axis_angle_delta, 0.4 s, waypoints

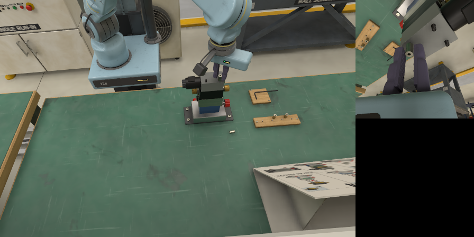R 436 409 220, 0 1 -100, -52 -86 -1, 13. Base. Camera 873 287 654, -56 -1 -83, 6 100 -5

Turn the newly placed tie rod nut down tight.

position: 0.1 0.3 0.0; rotation: 0.00 0.04 1.00 3.4; gripper: 0.0
base: 0.0 0.0 0.0
